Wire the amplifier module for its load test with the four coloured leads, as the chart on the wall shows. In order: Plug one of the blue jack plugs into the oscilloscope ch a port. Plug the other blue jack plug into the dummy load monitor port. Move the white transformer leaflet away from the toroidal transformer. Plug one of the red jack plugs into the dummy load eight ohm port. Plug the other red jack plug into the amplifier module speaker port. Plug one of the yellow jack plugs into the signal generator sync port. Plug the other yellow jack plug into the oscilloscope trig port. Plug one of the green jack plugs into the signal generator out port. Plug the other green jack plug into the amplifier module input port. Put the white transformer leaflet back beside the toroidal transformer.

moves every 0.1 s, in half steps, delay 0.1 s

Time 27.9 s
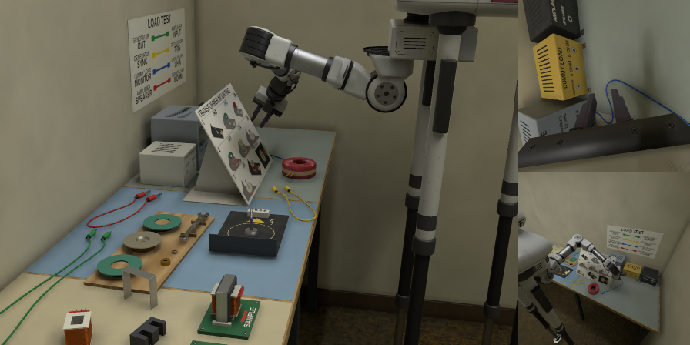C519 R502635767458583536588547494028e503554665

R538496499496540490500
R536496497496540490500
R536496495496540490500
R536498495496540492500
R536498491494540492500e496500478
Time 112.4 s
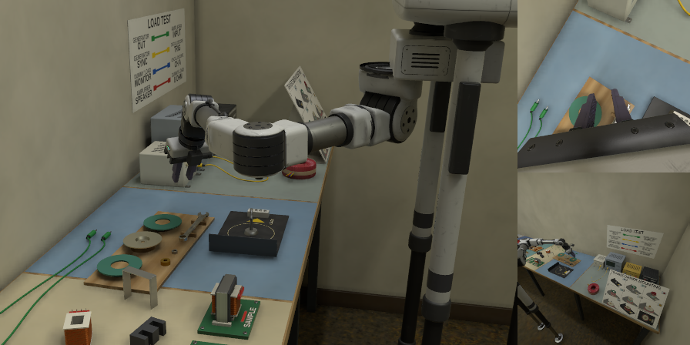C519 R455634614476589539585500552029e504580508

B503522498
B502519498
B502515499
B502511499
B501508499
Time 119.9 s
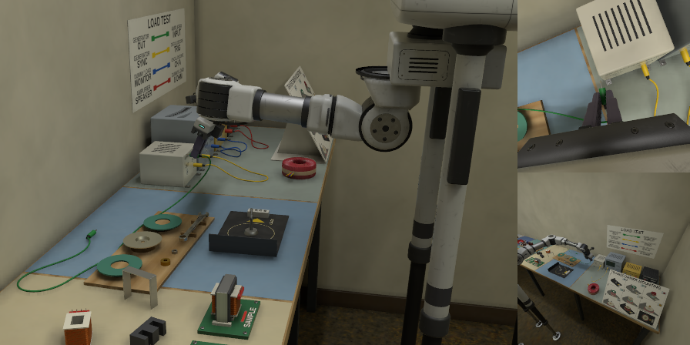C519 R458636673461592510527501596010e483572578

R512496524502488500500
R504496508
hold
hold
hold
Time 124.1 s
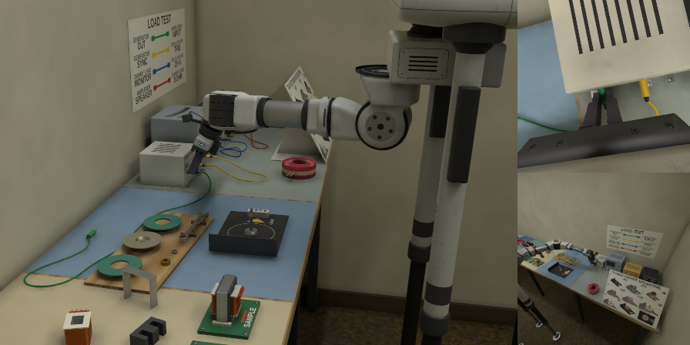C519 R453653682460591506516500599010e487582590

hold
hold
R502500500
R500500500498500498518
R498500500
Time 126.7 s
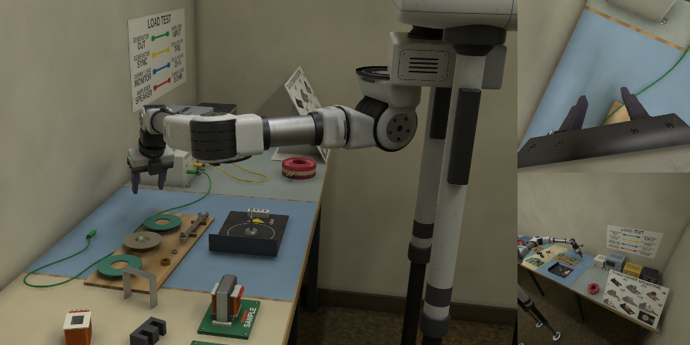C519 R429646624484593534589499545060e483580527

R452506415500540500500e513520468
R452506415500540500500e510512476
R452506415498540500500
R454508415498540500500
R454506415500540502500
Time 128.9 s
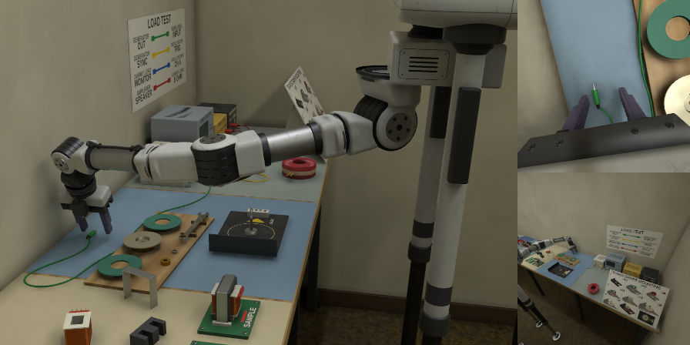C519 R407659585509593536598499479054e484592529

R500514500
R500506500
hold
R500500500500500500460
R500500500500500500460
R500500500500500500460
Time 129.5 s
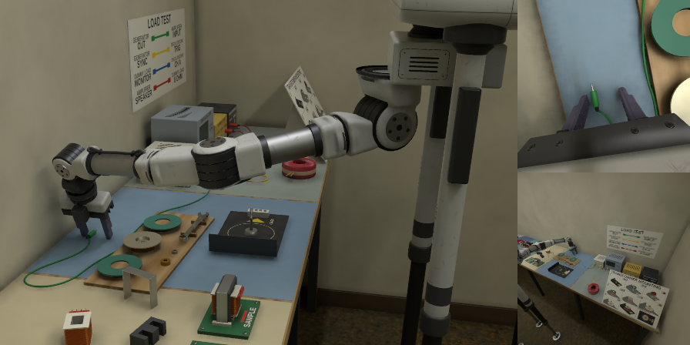C519 R407662585509593536598499479054e484594530

R500500500500500500460
R500500500500500500468
hold
hold
hold
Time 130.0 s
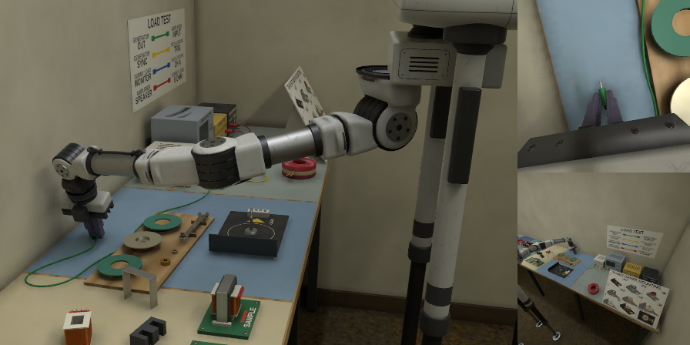C519 R407661585509593536598499479011e484594530

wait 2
R508466504e500478484
R514430510e505464472
R521402528e503452474
R525406551e496452494
R526426581e492458516
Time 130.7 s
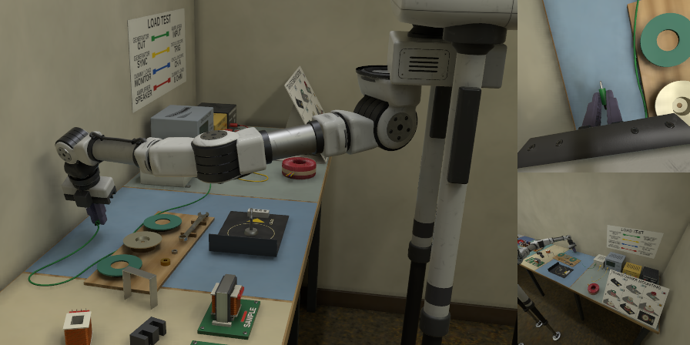C519 R409650588508593536598499479011e484588526

R526446601
R526458613
R524462612e487482560
R524464612502500500500e487480564
R524464612e489478568
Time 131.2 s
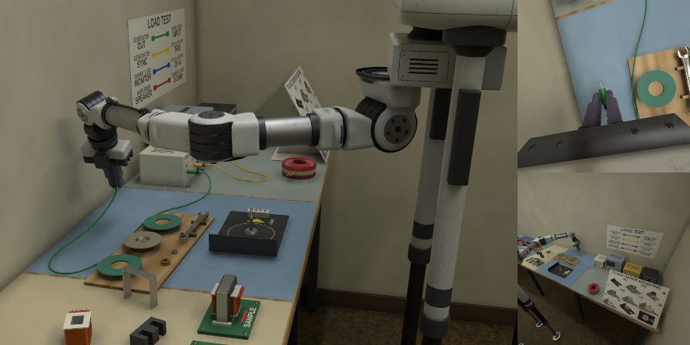C519 R415636612509593536598499479011e481581535

R526466613e491482574
R528462611e495474574
R542462605500496502500
R556464595500490500500
R579464574500484500500
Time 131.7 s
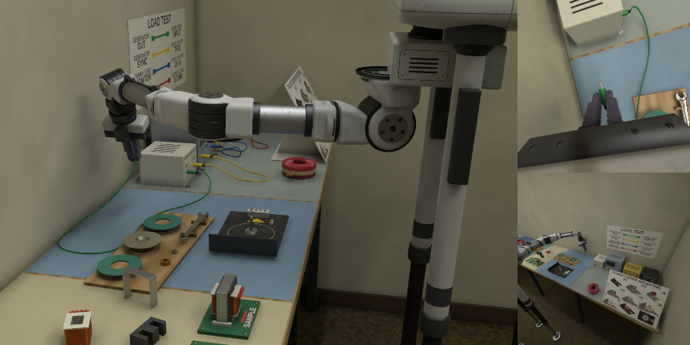C519 R423626642508593536598499481011e479574554

R595468552502480500500e501474474
R608474522502476500500e503468446
R614480500500472498500e507462438
R616486484500470498500e511460434
R614488480500472498500e513460442
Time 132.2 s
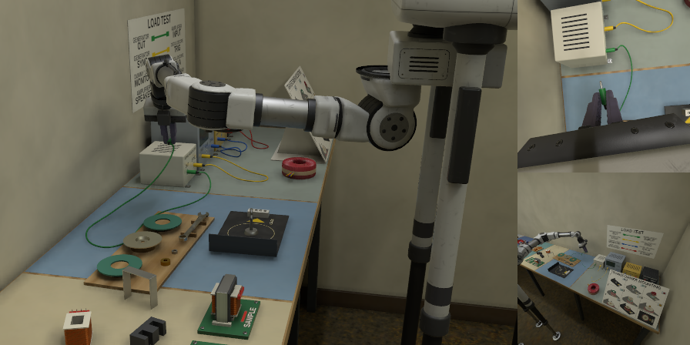C519 R445620651501593537600500498011e480568546

R604490480500476498500
R584492482500480498500
R550496489500486500500
hold
hold
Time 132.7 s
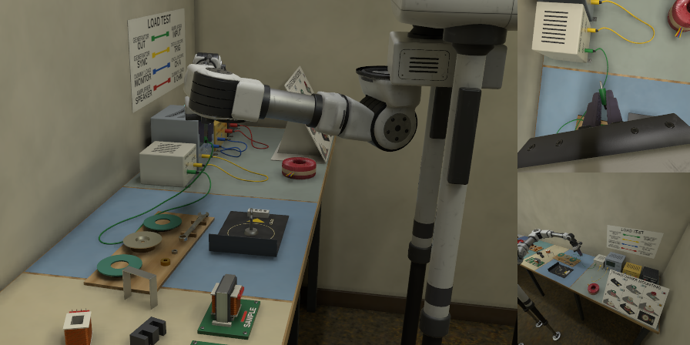C519 R468617647493593537598500518011e483560535

hold
hold
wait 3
B500498500
B500495500
B500492500
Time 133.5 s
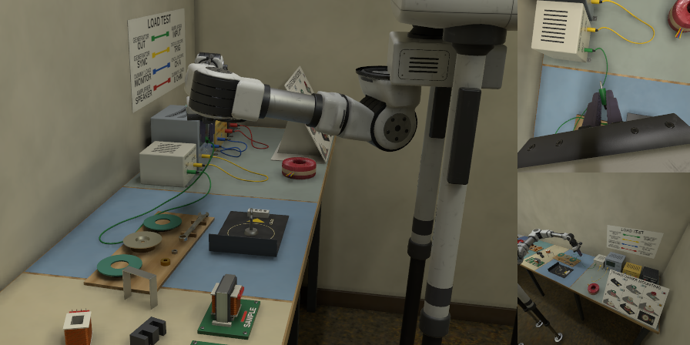C519 R468617647493593537598500518011e483560536

B500489500
B499486500
B499482500
B499479500
B500475500
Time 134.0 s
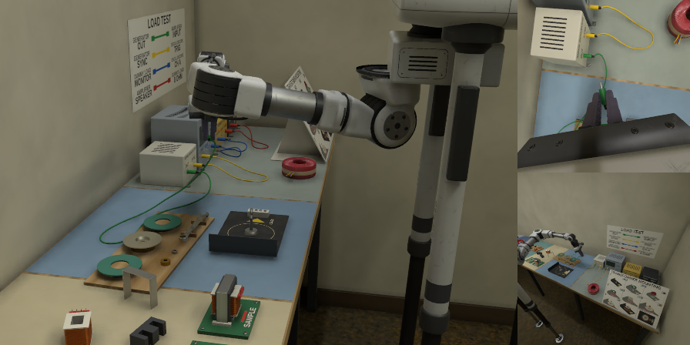C519 R469617652493593537598500518011e484560541

R500500500 B500473500
B499470500
B499468499
B499465499
B499462500
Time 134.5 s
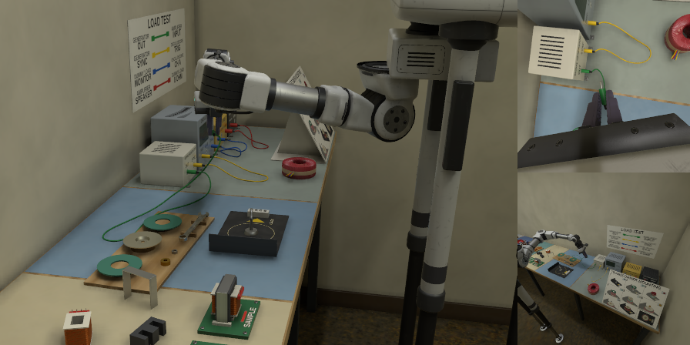C519 R472617666493593537598500518011e487560555

B499460500
B499458500
B499457500
B499455500
B499454500
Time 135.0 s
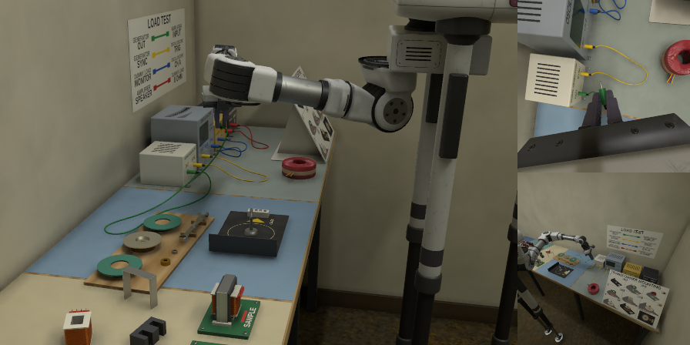C519 R476617688493593537598500518011e491560579

B499453499
B499452500
B499451500
B499450500
B498450499
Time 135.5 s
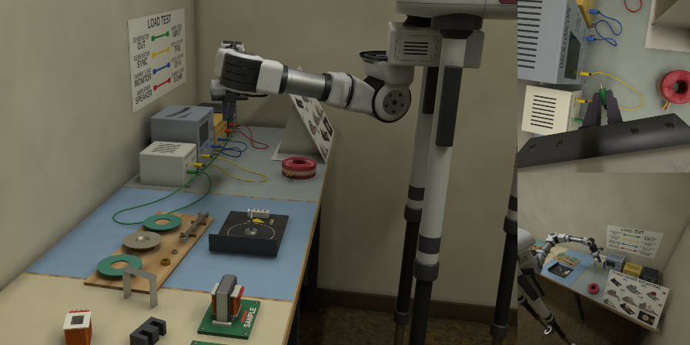C519 R480617709493593537598500518011e494560598

B498451499
B499451500
B499452500
B499452500
B499454499
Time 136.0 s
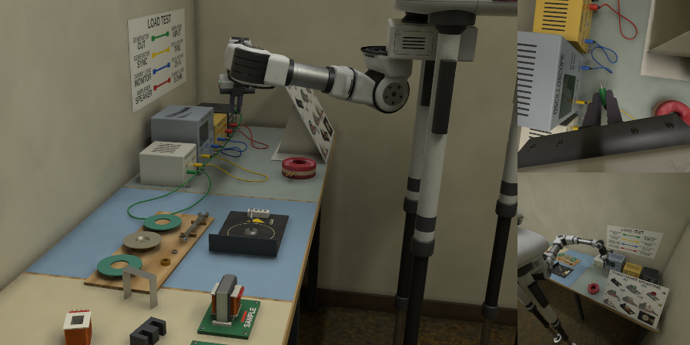C519 R485617734493593537598500518011e499560623

B499455500
B499456500
B499457500
B499459499
B499462500
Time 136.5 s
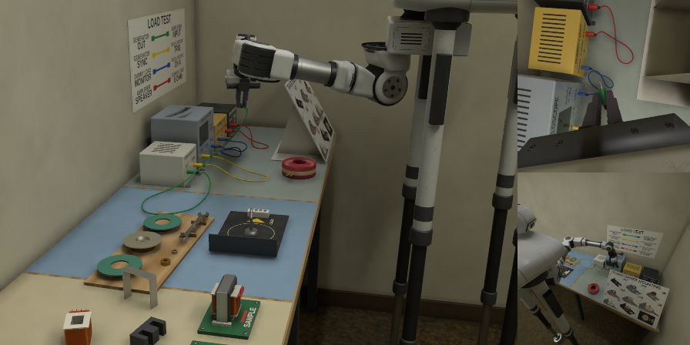C519 R489617756493593537598500518011e503560645

B499464500
B499467500
B499469500
B499472500
B499474500
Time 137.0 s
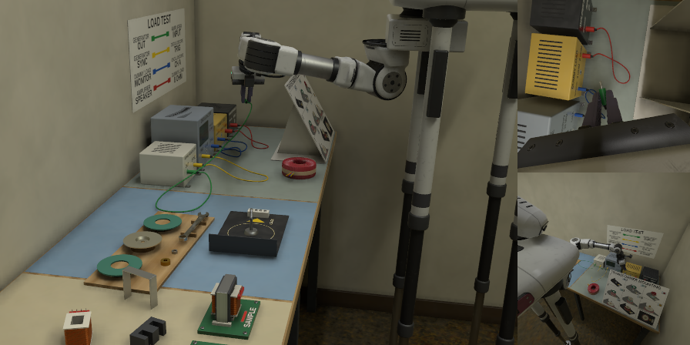C519 R492617774493593537598500518011e506560663

B499478499
B500481500
B500484500
B500487500
B500491500
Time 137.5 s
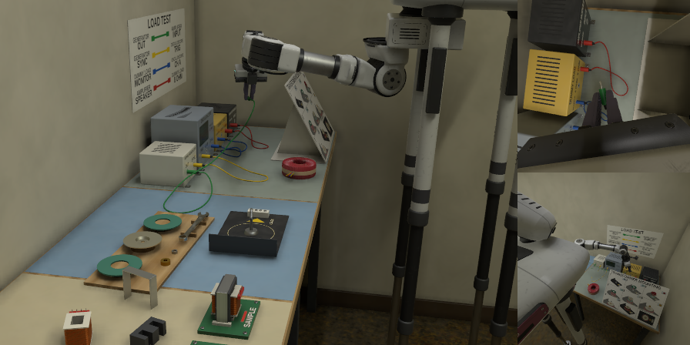C519 R494617785493593537598500518011e508560674

B500494500
hold
hold
hold
hold
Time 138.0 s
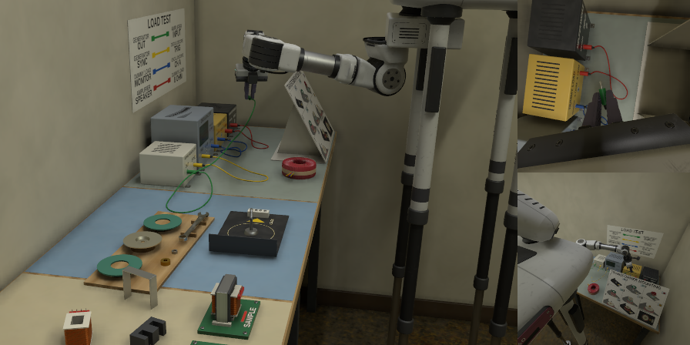C519 R495617788493593537598500518011e509560676

hold
R502510516502488494500
R503522532502478488500
R503530546504468484500
R503532550506464484500
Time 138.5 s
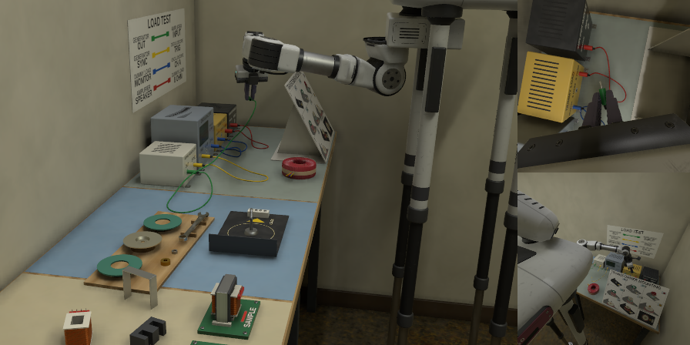C519 R495619790494593537597496525011e508561679

R503534552508462484500e493514540
R503534552508464484500
R503534554510464484500
R503534554510462484500
R503532554512462484500
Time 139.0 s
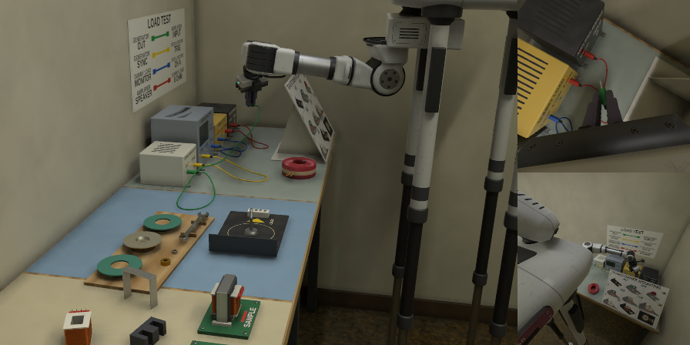C519 R496627803495591541583481553011e506566689

R503532554514462486500e497524536
R501532552514462488500e499518536
R501532552514462488500e499522534
R501534552516464488500e501528536
R499532554516462490500
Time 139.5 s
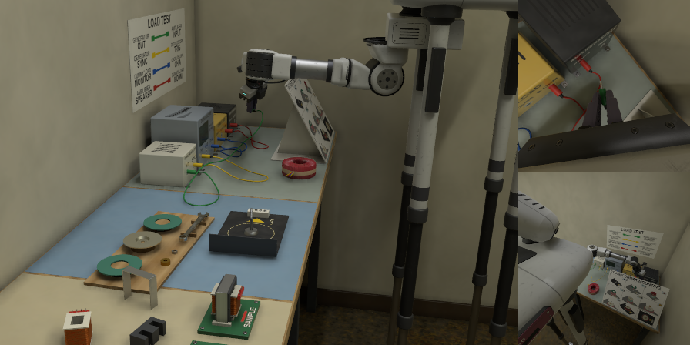C519 R496636816491587548558466574011e505573699

R499536552516462490500
R499528554518462492500
R497534550518462492500
R497534552518464494500
R483536550516468496500e511542544
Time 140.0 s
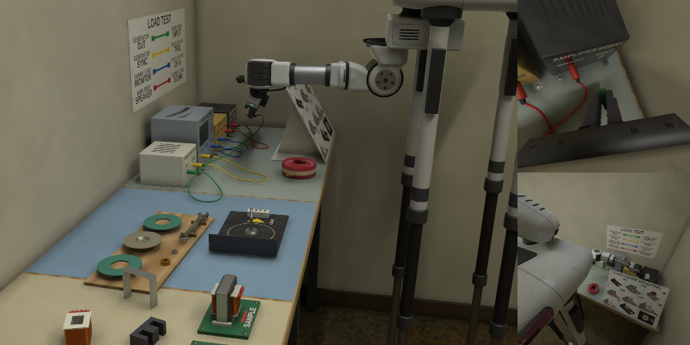C519 R496644830480581556530451582011e506581708

R473538547512474498500e513536544
R463534537508484498500e511524536
R465528527e509520528
R476514516
hold
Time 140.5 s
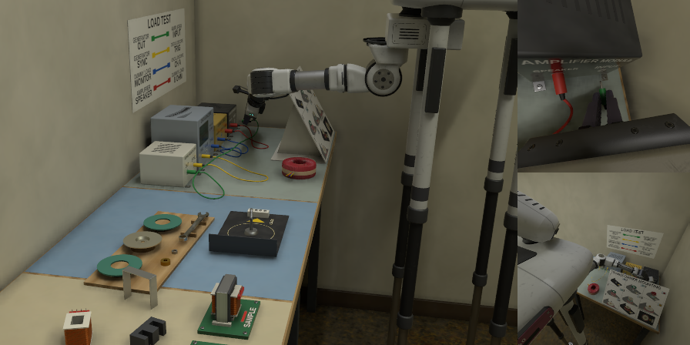C519 R489653840471576558513443581011e509589718

hold
hold
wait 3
R494498506
R488496510
R486496510
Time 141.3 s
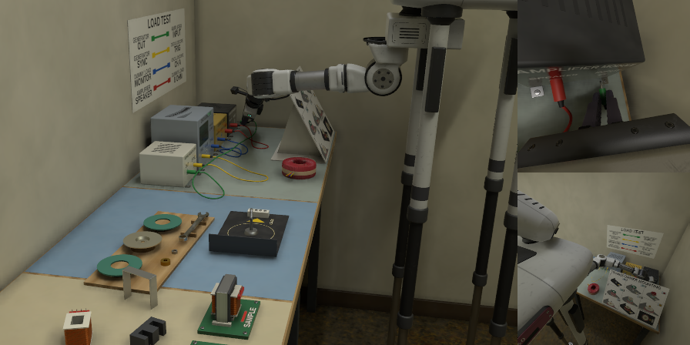C519 R488654841471576558513443581011e509590719

R486498506
R486500504
R486500502
hold
R494500500500500502500
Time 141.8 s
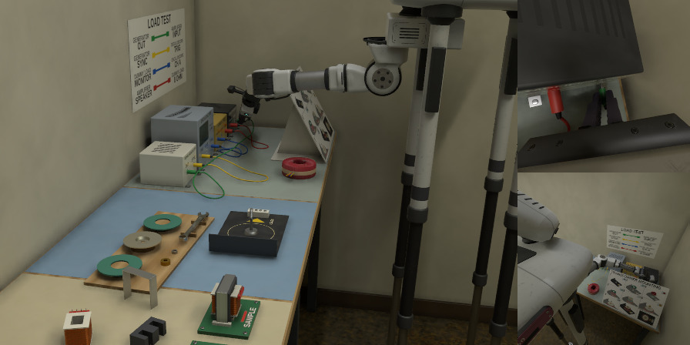C519 R485653843471576558513443581011e510590721

R494500500
hold
hold
R486500502
R480500504
R476500504
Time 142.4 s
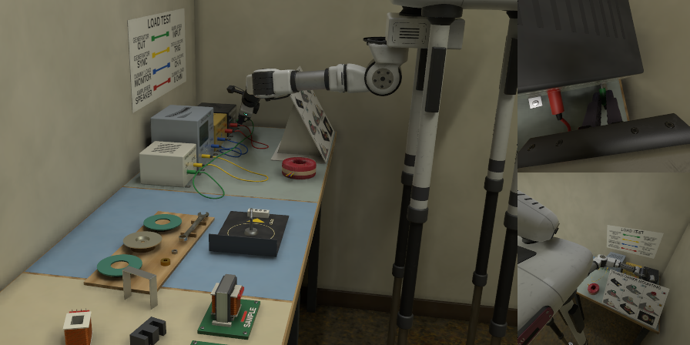C519 R484653843471576558514443581011e510590721

R474500503
R476500504
hold
hold
R494500500
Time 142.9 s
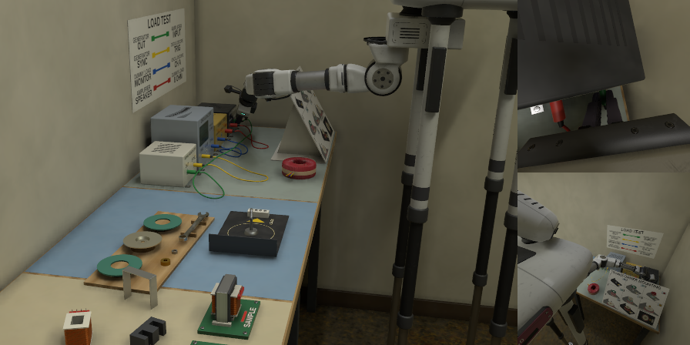C519 R482653843472577558514443581011e510590722

R504500498e498492498
R506500498
hold
hold
R496500500
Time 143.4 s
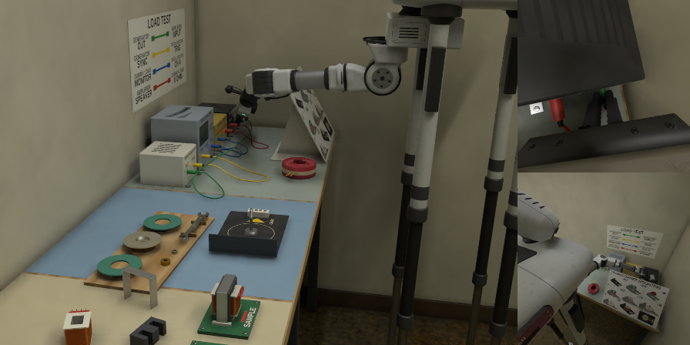C519 R482653843471576558514443581011e510589721

R490500500
R482500502
R478500504
R478500504
R478500504
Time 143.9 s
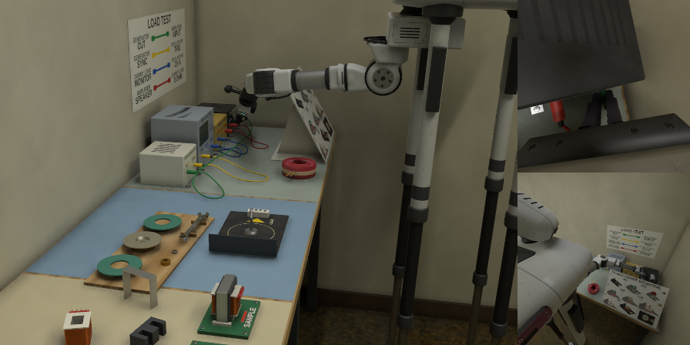C519 R482653843473577558514444581011e510590722

hold
hold
R490500502
R502500500
R504500498
R504500498
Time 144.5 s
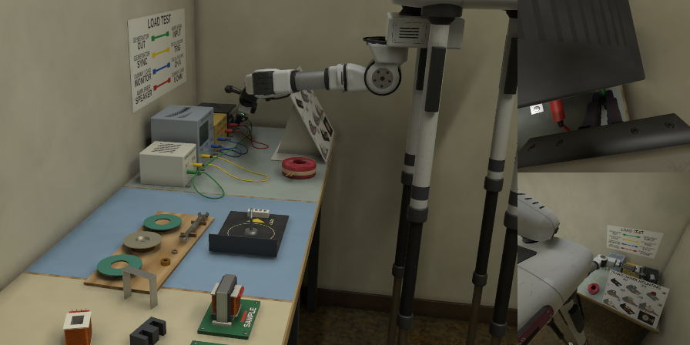C519 R482653843471576558514443581011e510590721

hold
hold
R500500498
R498500498500500500517
hold
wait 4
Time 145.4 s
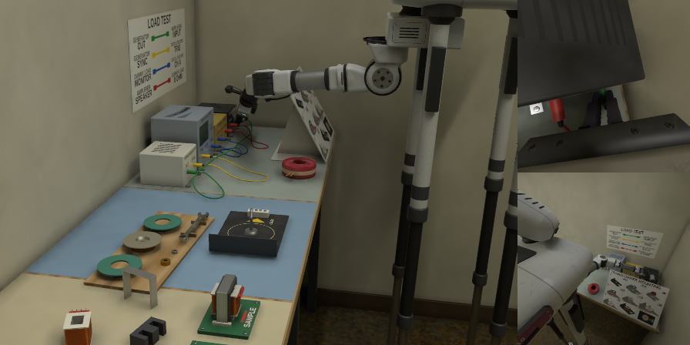C519 R482653843471576559514443581011e510590721

hold
hold
hold
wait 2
R504498502498500498500
R506498502
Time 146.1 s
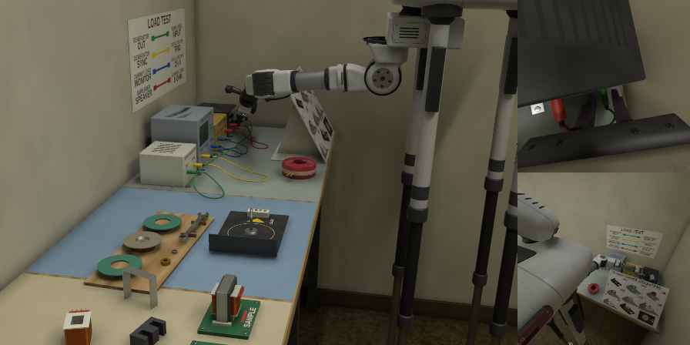C519 R482653843471576558514443581028e510590721

R506498502500500498500
hold
hold
hold
R500500500500502500472
hold
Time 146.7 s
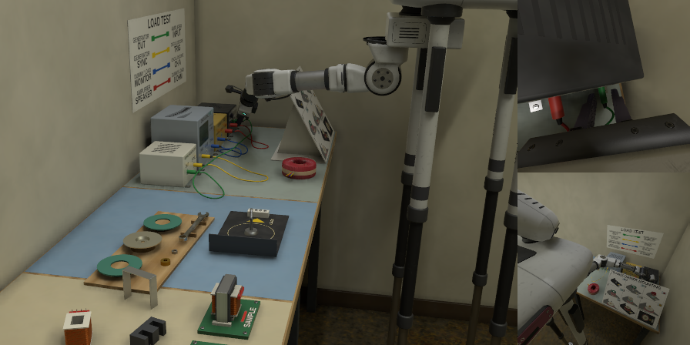C519 R483653843472576558513443581028e510590721

hold
hold
R500500500
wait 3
R496500502
R490500502
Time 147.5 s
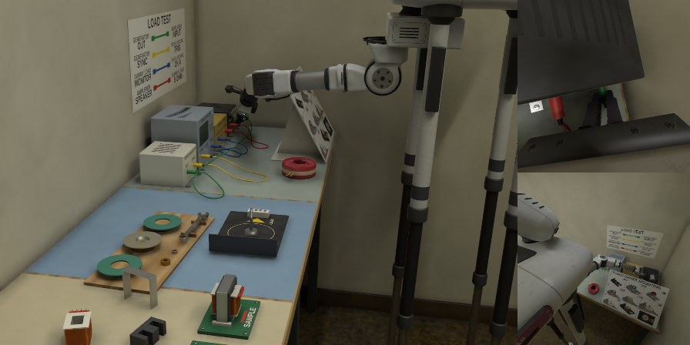C519 R483653843472576558514443581011e510590721

R486500504e502496504
R482500504500498500500e502496504
Re502496506
hold
hold
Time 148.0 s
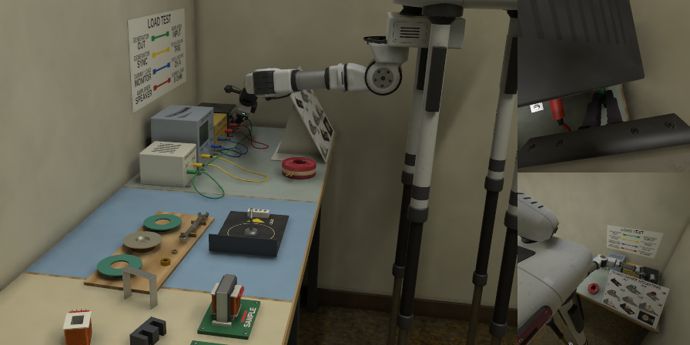C519 R483653843474577558513444582011e510590722

hold
R494500502
R502500500
R504500500
R504500500
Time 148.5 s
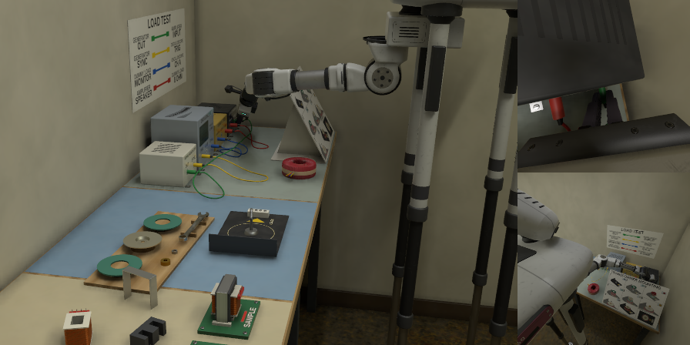C519 R483653843473577558513443581011e510590721

hold
hold
R496500500
R490500502
R482500504
R478500504
